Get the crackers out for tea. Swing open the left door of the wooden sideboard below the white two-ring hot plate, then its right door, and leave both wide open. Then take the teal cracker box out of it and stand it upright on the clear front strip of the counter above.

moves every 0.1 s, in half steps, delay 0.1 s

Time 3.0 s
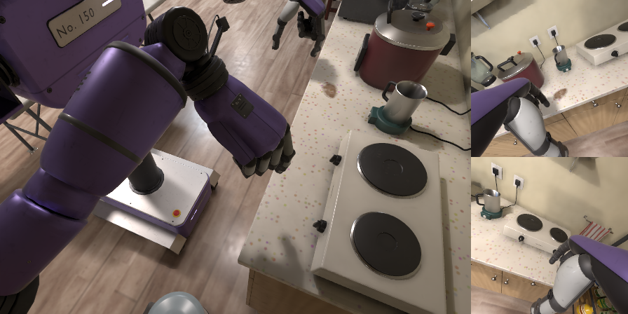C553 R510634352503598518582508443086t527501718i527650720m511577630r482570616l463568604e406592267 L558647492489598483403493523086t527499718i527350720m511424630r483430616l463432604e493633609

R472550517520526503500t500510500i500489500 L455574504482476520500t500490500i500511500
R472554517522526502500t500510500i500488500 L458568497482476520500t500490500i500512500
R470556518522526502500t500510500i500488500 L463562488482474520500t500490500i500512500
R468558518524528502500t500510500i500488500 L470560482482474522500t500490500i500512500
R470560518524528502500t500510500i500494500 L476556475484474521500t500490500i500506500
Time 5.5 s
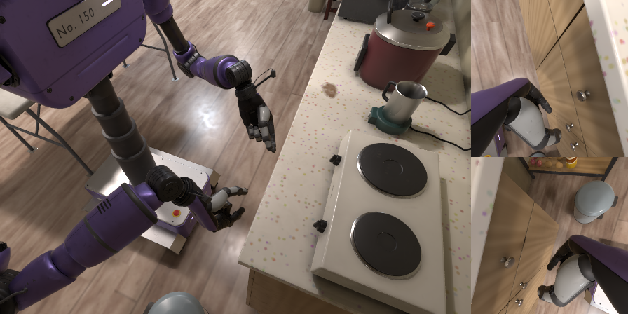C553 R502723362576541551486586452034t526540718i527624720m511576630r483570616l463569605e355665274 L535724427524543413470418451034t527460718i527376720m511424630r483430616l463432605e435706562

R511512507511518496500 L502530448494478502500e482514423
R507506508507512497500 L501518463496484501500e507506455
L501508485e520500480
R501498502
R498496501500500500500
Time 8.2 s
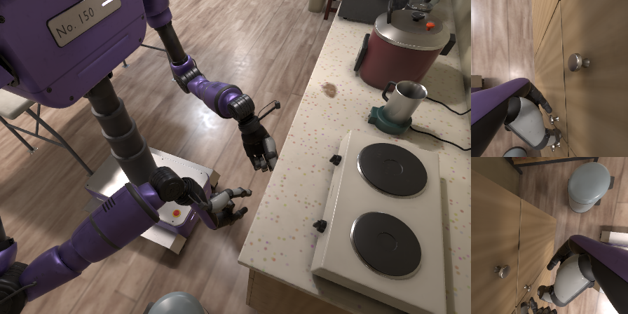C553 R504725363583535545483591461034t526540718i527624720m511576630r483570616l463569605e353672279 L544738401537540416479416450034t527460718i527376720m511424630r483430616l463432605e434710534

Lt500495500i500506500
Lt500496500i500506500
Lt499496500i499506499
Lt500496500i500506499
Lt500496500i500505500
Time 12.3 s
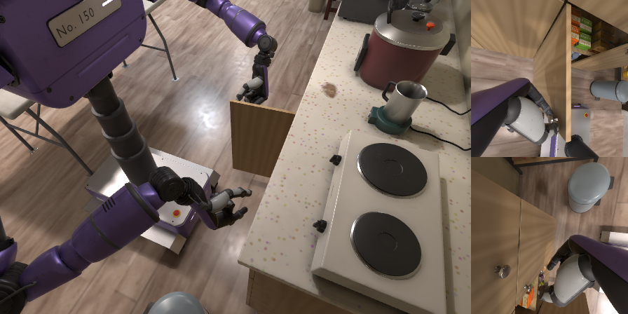C553 R504725363583535545483590461034t526540718i527624720m511576630r483570616l463569605e353672279 L503738514421537451450416518008t527442717i527396719m512421609r482425598l461426589e451647633

L525498550498516501500
L517498534500510500500
L506498515500504500500
L498498505
hold
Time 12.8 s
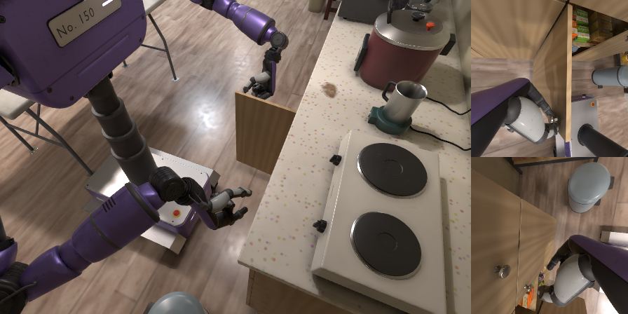C553 R505725363583535545483590461034t526540718i527624720m511576630r483570616l463569605e353672279 L510738526414537463453416526008t527442717i527396719m512421609r482425598l461426589e457648630

hold
R510504509 Lt502484496i503517495
R526510518 Lt501495499i501506499
R548518531 Lt500501500i500499500l500500501
R563524538 Lt500502500i500498500l500500501
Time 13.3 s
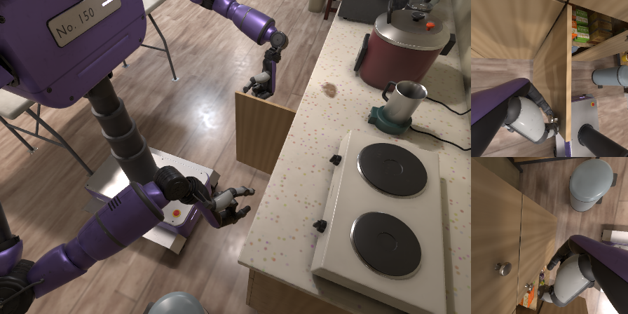C553 R509727366583534545483591461034t526540718i527624720m511576630r483570616l463569605e355674281 L510738526415537463453416526009t527443717i528395719m512421609r482425598l461426589e457648630

R577528546 Lt500503500i499497500l501500500
R580532549 L499500503t500504500i499497500l501500500
R573530545 L508496505t500513500i499487499m500502508r501504505l501503506
R559522538 L521490511t500515500i499481499m499500508r500504511l502505509
R544514526 L534482517t500511501i500487500m499502513r500504511l501502506
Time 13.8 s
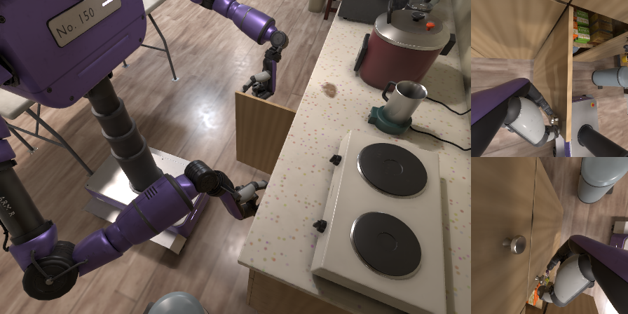C553 R529736378583534545484591461034t526540718i527624720m511576630r483570616l463569605e373681295 L511737527415537462453416525024t527453717i527384719m512422614r483428601l461429593e457648630

R530510517 L544478522i500496501m499499507r500501504l502503505
R514504508 L552476523t500501500m500500504r500500504l501502505
L550476524m500500504r500500504
R498496501 L537480520m500500504l501500503
L525486514m500500504r500500504l501499502
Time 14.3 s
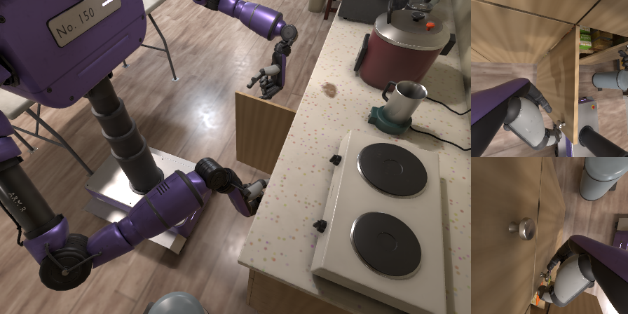C553 R535738381583534545483591461034t526540718i527624720m511576630r483570616l463569605e380682301 L524731533415536462453415525035t527460717i527375720m511423625r483430612l463432602e462648626

L511494507m500500503l500499502
Lm500501503
hold
Lm500500502
Lm500500501
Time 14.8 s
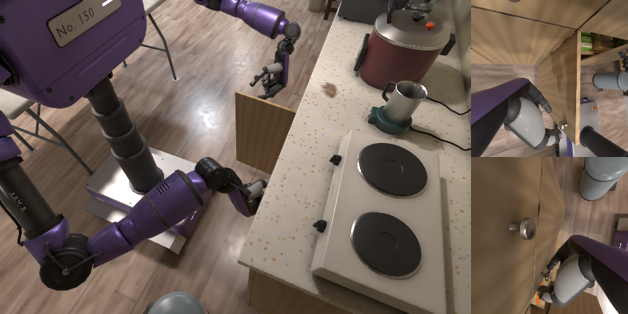C553 R535738381583535545483591461034t526540718i527624720m511576630r483570616l463569605e380682301 L526730534415536462453415525035t526460717i527375720m511424629r483430616l462432604e465648625

hold
hold
L496500501
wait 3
Rt500506500i500494500
hold
Rt500506500i500494500
Rt500505500i500494500
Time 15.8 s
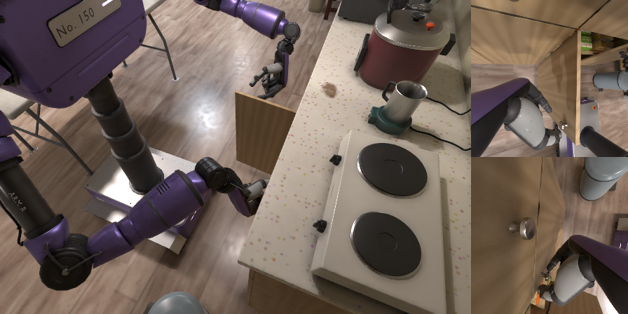C553 R535738381583535545483591461027t527545718i527619720m511576630r483570616l463569605e380682301 L526730534415536462453415525035t526460717i527375720m511424630r483430616l462432604e464648625

Rt499504500i499494500
Rt500504500i500494500
Rt500504500i500493500
Rt500504500i500493500
Rt500504500i501493500m499500500
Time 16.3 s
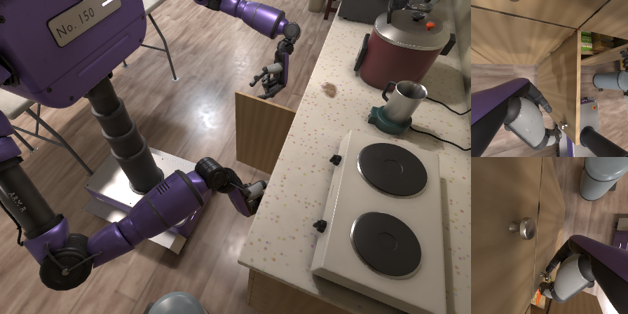C553 R535738381583535545483591461016t527551718i527611720m511576630r483570616l463569605e380682301 L526730534415536462453415525035t526460717i527375720m511424630r483430616l462432604e464648625

Rt499504500i501493500
Rt500505500i500498499
Rt500505499i500493498r500500499l501500499
Rt502513496i502484495m501500495r500501495l501500496
Rt502521493i504476492r500500495l501501495
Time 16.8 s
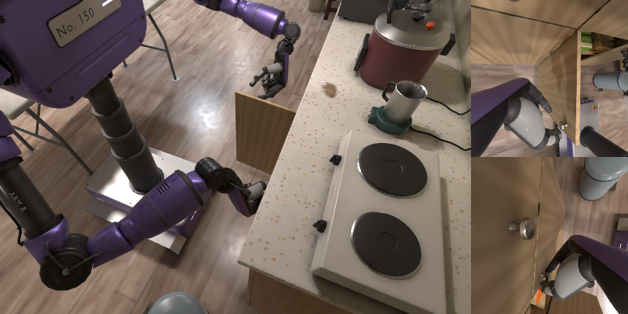C553 R535738381583535545483591461008t526556718i527605720m510576630r483570616l463569604e380682301 L526730534415536462453415525035t526460717i527375720m511424630r483430616l462432604e464648625

R490498502500496500500t503523492i504475491m500500494r500500495l501501496
R476496505500492500500t502523493i504476492m500500494r500500495l501501496
R456496508499488498500m500500494r500501495l501501496
R438496511499482498500m500500495r500501495l501501496
R423496510499476498500m500500495r499501495l500501496
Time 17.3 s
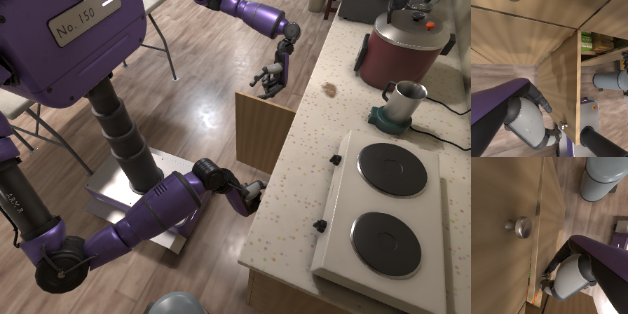C553 R531738382580535549485590460004t527558717i528601719m511577620r483571607l463570597e377681298 L526730534415536462453415525035t526460717i527375720m511424630r483430616l462432604e464648625

R410496506501472497500m500500495r499501495l500501496e452468441
R403496502501470497500m500500495r499501495l500501496e448462434
R401496497499470498500m500501495r500502497l500501497e446458435
R400496490499468498500
R402496483501468497500m500501497r500503498l500501499
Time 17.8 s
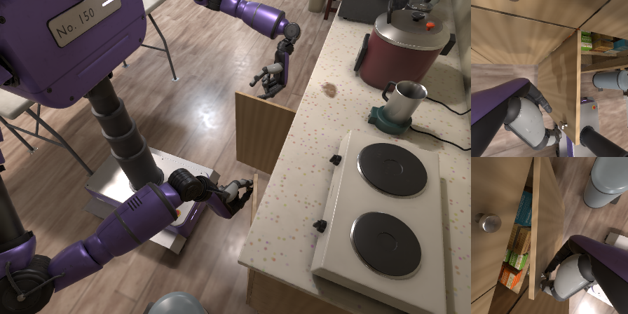C553 R506738386565534567496590457005t526558717i528601720m511577613r483572600l462572590e362674283 L526730534415536462453415525035t526460717i527375720m511424630r483430616l462432604e465648625

R402496477501470497500
R402496473501470497500
R406496467499470498500
R408496460499470498500
R410496455500470496500
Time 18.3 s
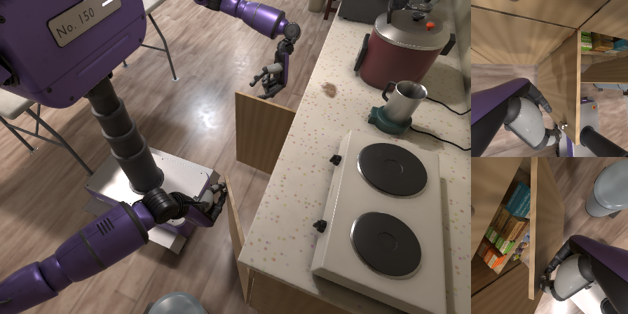C553 R479738381543533584510591459005t527558717i528601720m512579610r483575598l461573589e346658267 L526730534415536462453415525035t526460717i527375720m511424630r483430616l462432604e465648625

R413496450500470496500
R417496444501470497500
R419496438499472498500
R424496435501472497500
R428496429501472497500
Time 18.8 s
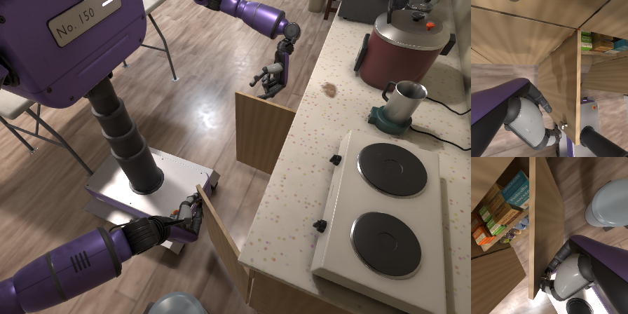C553 R455738369517533593522591464006t527558717i528601720m512579610r483575598l461573589e333640256 L526730534415536462453415525035t526460717i527375720m511424630r483430616l462432604e464648625

R434496427500472496500
R439496423500472496500e481468488
R443496417501474497500
R449496415501474497500
R454496411501474497500
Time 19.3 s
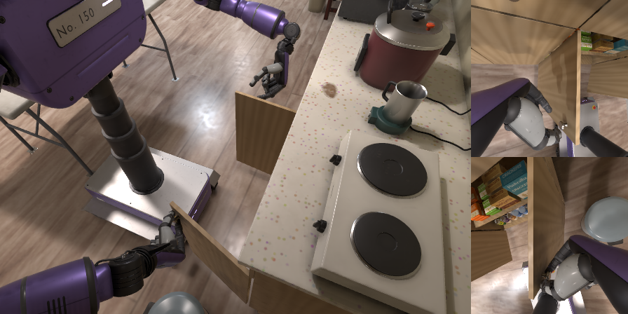C553 R435738349489532594532591473006t527558717i528601720m512579610r483575598l461573589e325629252 L526730534415536462453415525035t526460717i527375720m511424630r483430616l462432604e464648625

R459496409503474497500
R467496412503474497500
R476496419501478497500
R484496435501484497500
R490496450501488497500
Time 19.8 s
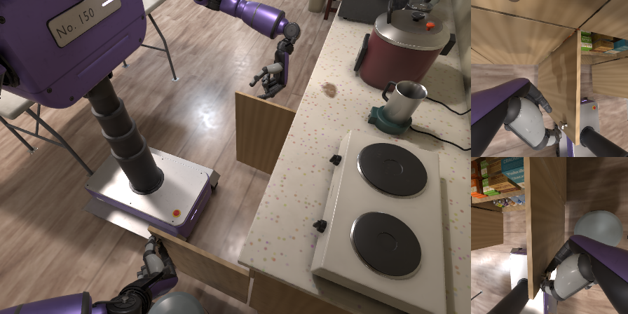C553 R423738326464531588538591484006t527558717i528601720m512579610r483575598l461573589e325627252 L526730534415536462453416525035t526460717i527375720m511424630r483430616l462432604e464648625

R495496470501494497500
R500496487
hold
hold
hold
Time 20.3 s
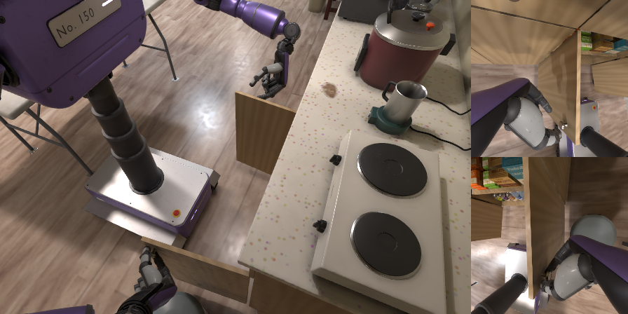C553 R421738319458531585540591487006t527558717i528602720m512579610r483575598l461573589e327628252 L526730534415536462453415525035t526460717i527375720m511424630r483430616l462432604e464648625

Rt501512497i502488496
Rt500501500i500499500
Rt500498500i500501500
Rt500498500i499503500
Rt501497499i500503499
Rt500493500i499510499m500499503r500499503l500499503
Rt500482500i499519499m500495507r500495506l501496508
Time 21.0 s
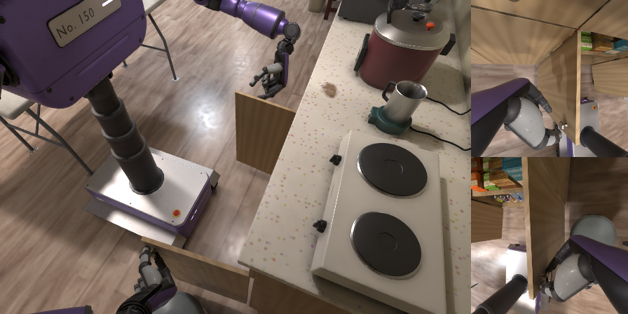C553 R421738319459531586540591487012t527554717i527606719m512578610r483575598l461573589e326627252 L526730534415536462453415525035t526460717i527375720m511424630r483430616l462432604e464648625

Rt500481500i499519500m499500509r500497510l501498505
Rt500491500i500509500m499500507r500499506l502496506
R498498501t500501500m500500511r500499504l502497505
R500496494m500499510r500500504l501498505
R506492483r500500504
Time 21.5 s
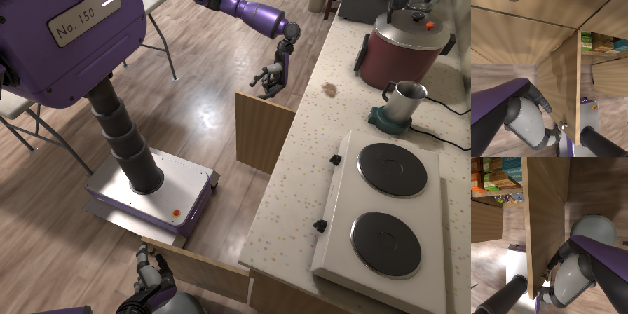C553 R421738318459530586540591487036t526538717i527625719m511575625r483570609l463567600e326627252 L526730534415536462453415525035t526460717i527375720m511424630r483430616l462432604e464648625

R514488469m500501503r500500504l500500503
R519484459r499500504l500501502
R522480451l500501502e541508502
R525478448r500500502
R521482454l501500501
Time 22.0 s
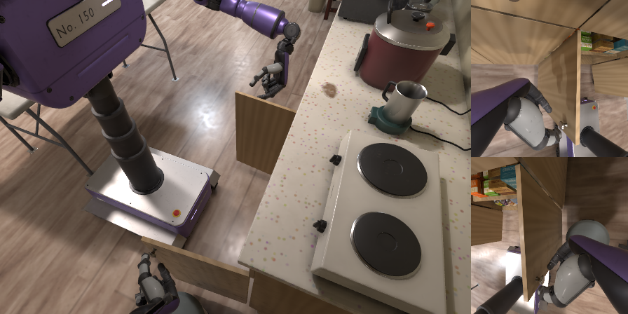C553 R426734308460530586540591487035t526540717i527625719m511576629r482571615l462568604e329626251 L526730534415536462453416525035t526460717i527375720m511424630r483430616l462432604e464648625

R514486465
R507492480
hold
hold
hold
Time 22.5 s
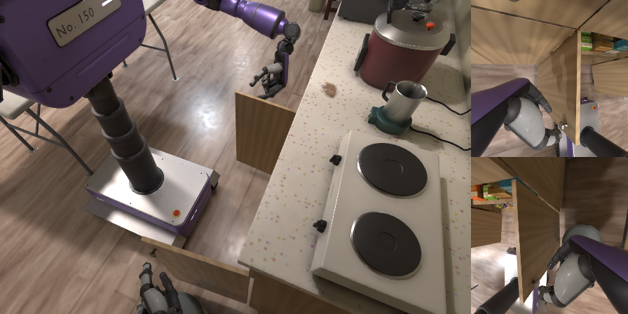C553 R429732301459530586540591487035t526540717i527625719m511576629r483570616l463568604e332626251 L526730534415536462453415525035t526460717i527375720m511424630r483430616l462432604e464648625

R498498501
R504492500498502501500t500491500i500508500
R513478501497508503500t500482500i500517500
R529462502493514505500t500476500i500523500
R539446502489520506500t500475500i500524500
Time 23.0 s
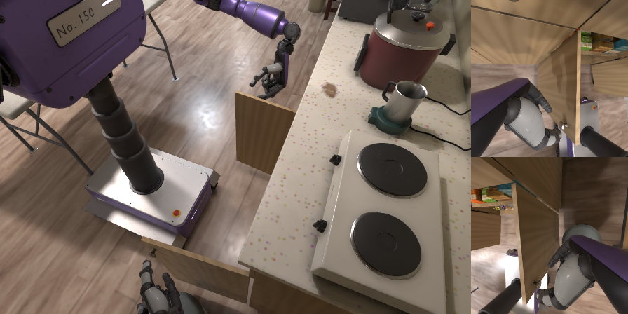C553 R432729301463531587538591484055t526526717i527638719m511576630r483570616l463568604e332625251 L526730534415536462453415525035t526460717i527375720m511424630r483430616l462432604e464648625

R552432506486524509500t501479500i500524500
R560422507482528509500t500475500i500525500
R567422513479528508500t500477499i500522498
R568424517479528506500
R567428524478526504500t500493499
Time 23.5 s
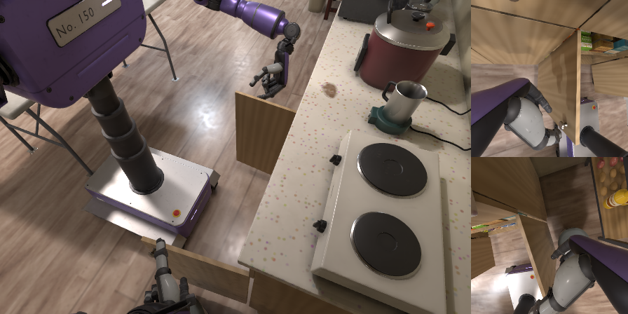C553 R449711304483544588523589460115t526486717i526679718m511576630r483570616l463568604e331617249 L526730534415536462453415525035t526460717i527375720m511424630r483430616l462432604e464648625

R566432529477524502500e559490497
R567440537477524500500i500501500e568494500
R569446547475524497500
R567454558474522495500
R564466568473520495500
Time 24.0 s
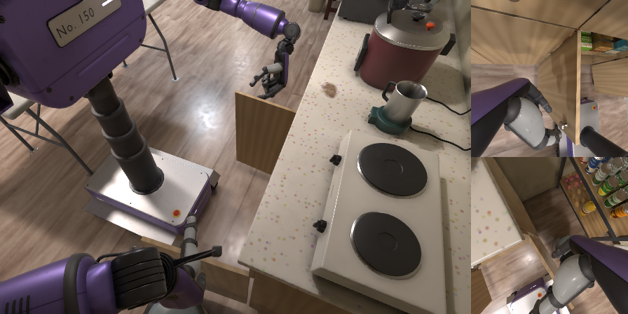C553 R469696312504565576509575435121t526482716i526682717m511576630r483570616l463568604e340612247 L526730534415536462453415525035t526460717i527375720m511424630r483430616l462432604e464648625

R566482578472520493500
R565500589473520491500
R562522592474518488500
R559544589474518486500e632546551
R557560577473518485500
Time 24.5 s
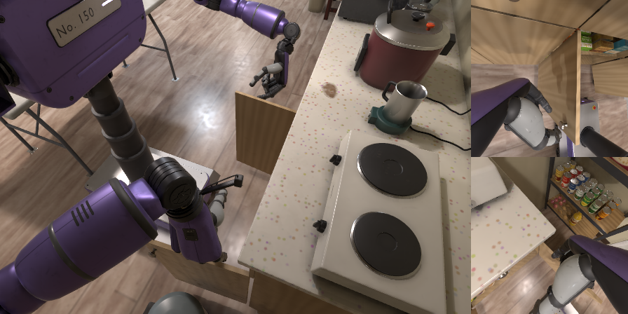C553 R488696331524582552499554416121t526482716i526682718m511576630r483570616l463568604e367617253 L526730534415537462453416525035t526460717i527375720m511424630r483430616l462432604e464648625

R551572562473520485500
R545582547474520482500
R543586535473520480500
R541588523473520480500
R538588516474520478500e567552571
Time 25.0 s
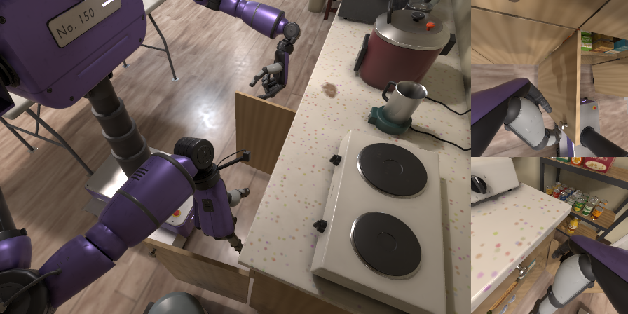C553 R504717341544587524489531406121t526482716i526682718m511576630r483570616l463568604e394631269 L526730534415537462453416525035t526460717i527375720m511424630r483430616l462432604e464648625

R533588509474520478500e579520569
R532584501474520478500e591498573
R532582494475520479500e592498581
R531582491475520479500e586508592
R527580488477520479500e578518601
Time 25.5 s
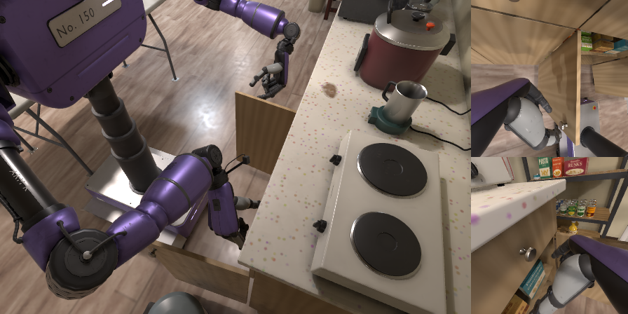C553 R516739340564577494476513404121t526482716i526682718m511576630r483570616l463568604e415636287 L526730534415537462452416525035t526460717i527375720m511424630r483430616l462432604e464648625

R527576488479520478500e571526608
R527570486480520482500e555540606
R523562487484518485500e530558598
R515550488487514488500e516556582
R509536490490510491500e512540566
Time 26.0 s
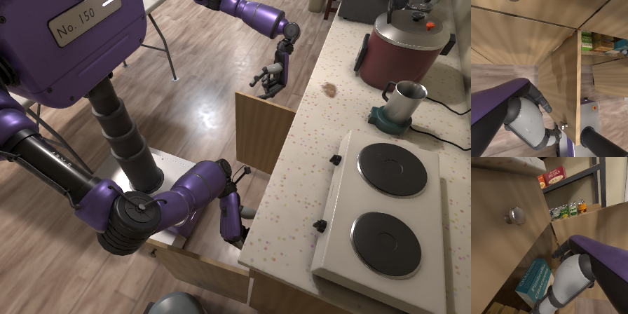C553 R526756334576557469462502408121t526482716i526682718m511576630r483570616l463568604e430645313 L526730534415537462453416525035t526460717i527375720m511424630r483430616l462432604e464648625

R504522494494506496500e508524544
R499510498e504512522
Re501504508
hold
hold
